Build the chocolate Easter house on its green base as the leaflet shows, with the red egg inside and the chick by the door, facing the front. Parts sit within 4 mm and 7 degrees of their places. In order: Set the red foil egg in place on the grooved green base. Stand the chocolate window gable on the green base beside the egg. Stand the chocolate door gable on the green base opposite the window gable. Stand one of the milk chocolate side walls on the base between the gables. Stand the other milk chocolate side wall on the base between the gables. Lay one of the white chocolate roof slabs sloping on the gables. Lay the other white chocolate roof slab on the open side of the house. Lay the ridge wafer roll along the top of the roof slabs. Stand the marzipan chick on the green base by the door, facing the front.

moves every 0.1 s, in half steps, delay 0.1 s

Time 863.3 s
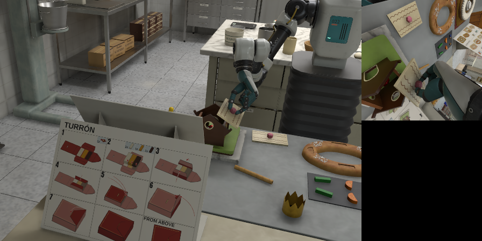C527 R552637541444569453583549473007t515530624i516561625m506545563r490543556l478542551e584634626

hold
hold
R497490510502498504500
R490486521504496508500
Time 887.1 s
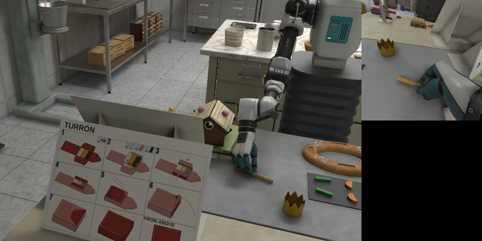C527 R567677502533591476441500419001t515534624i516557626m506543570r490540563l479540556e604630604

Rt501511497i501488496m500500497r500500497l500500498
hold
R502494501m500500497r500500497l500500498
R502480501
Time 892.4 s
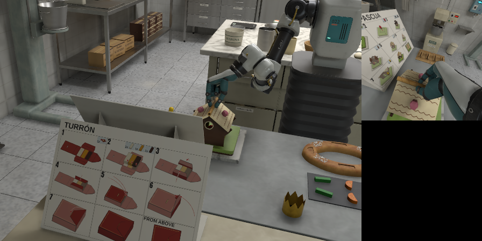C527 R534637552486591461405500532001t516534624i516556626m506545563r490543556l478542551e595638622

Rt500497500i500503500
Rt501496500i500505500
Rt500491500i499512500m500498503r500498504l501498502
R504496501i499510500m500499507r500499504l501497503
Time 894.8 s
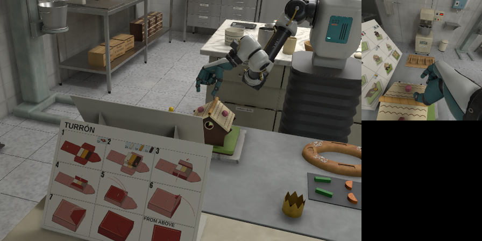C527 R525629567472586457415499553029t515517624i515578626m507544574r490541566l478539559e585637633

R460514569488534508500
R458528569487534510500
R459540567488534511500
R460554566490534512500
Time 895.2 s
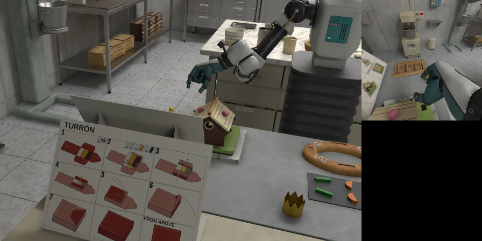C527 R515635582456579458431500573029t515516624i515578626m507544574r490541566l478539559e578636649

R461564564490534512500
R461572564492532512500
R461572561492532512500
R466566553494528510500
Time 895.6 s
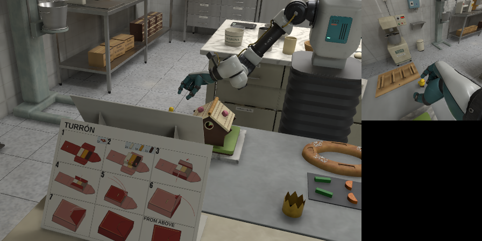C527 R506650596439572466451500587029t515516624i515578626m507544574r490541566l478539559e578636661

R474554543495524509500
R483538530496516507500
R490522518498510506500
R496508507
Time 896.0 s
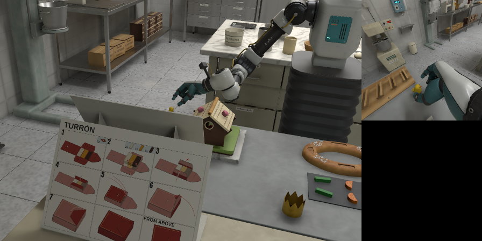C527 R501659603431567472462500593029t515516624i515578626m507544574r490541566l478539559e579637663

R502500501500502500500
hold
hold
hold
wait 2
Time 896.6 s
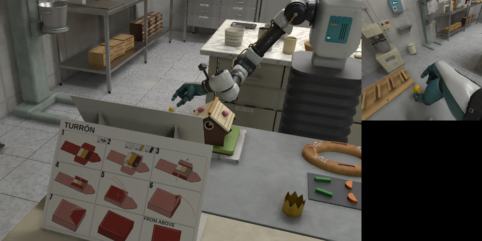C527 R501660604431567473463500593029t515516624i515578626m507544574r490541566l478539559e579637663

R501498498
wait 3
R497506497
R494516495
R490526494
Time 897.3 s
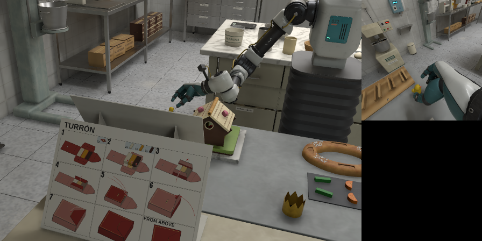C527 R500662603431567473463500593029t515516624i515578626m507544574r490541566l478539559e580638662

R486534491
R486536491
R488534492
R491524495
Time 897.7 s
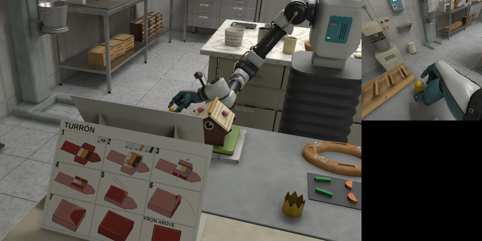C527 R496670602431567473463500593029t515516624i515578626m507544574r490541566l478539559e582639657

R494516498
R498506499
hold
hold
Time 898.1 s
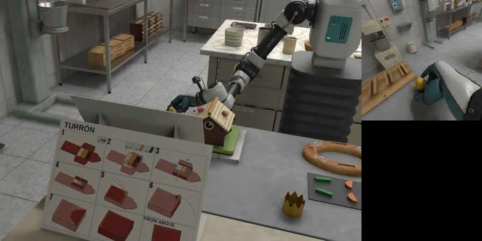C527 R495672601431567473463500593029t515516624i515578626m507544574r490541566l478539559e582640656

Rt500505500i500494500
hold
Rt500505500i500494500
Rt500504500i500493500
Rt500504500i500493500
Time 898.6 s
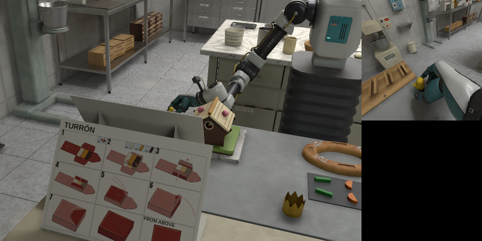C527 R495672601431567473463500593020t515522624i515570626m507544574r490541566l478539559e582639656

Rt500504500i500493500
Rt500504500i500493500
Rt500505500i500497500
Rt500505499i501493498m500500499r500500499
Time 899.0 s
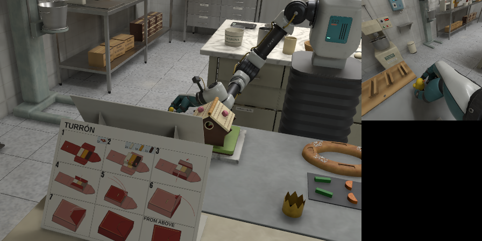C527 R495672601431567473463500593015t515524625i515565626m507544574r490541566l478539559e582639656

Rt501510497i502488496m500500497r500500497l501501498
Rt501515496i503484495
Ri502486495m500500497r500500497l501501497
Rt501516496i502486495m500500497r500500497
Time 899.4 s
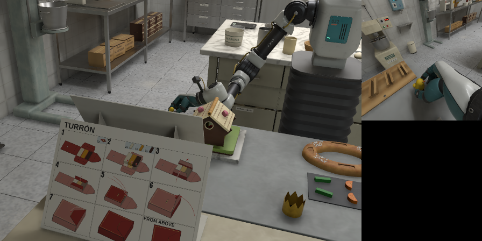C527 R495672601431567473463500593012t515526624i516562625m507544571r490541563l479540557e582639656

Rm500500497l500500498
Ri502487496m500500497r500500497l500500498
R503494500
R500482500m500500497r500500497l500501498
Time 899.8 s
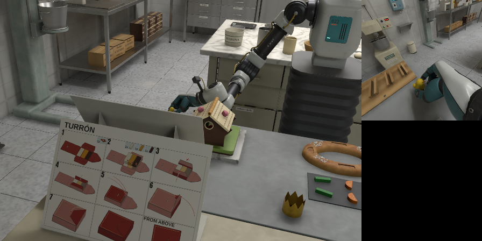C527 R495672601431567473463500593012t515526624i515562625m507544568r490541560l479540554e582639656

R503466500
R511450496502496501500i502486496m500500497r500501497l500501498
R523444488502490501500
R543452476500480500500m500500497l500501498
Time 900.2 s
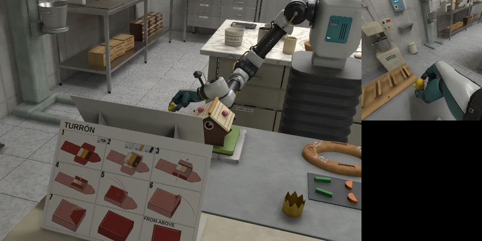C527 R497664600432567471460499592012t515526624i515562625m507544565r490541557l478541552e580638659

R562470466500472500500m500501498r499501499
R576480460500466500500
R579480456500462500500
R576480457499462502500
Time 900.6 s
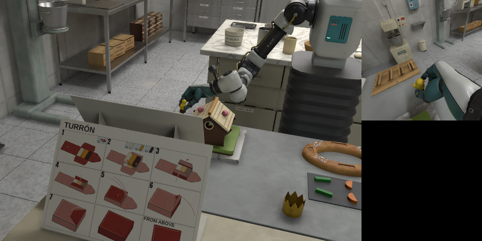C527 R512658591441567456440499580012t515526624i515562626m507545563r490542556l478542551e586641664

R570484457499466502500
R556500456500474500500
R539514457500482500500
R523520464500490500500
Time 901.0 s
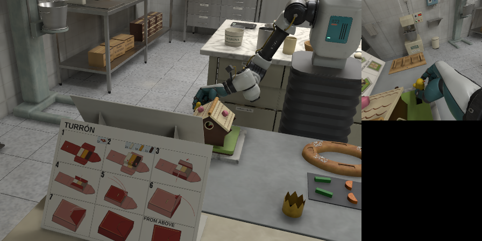C527 R524659582451567445425499566012t515526624i515562626m507545563r490542556l478542551e595646663

R509516476
R503510490
R503502497
hold
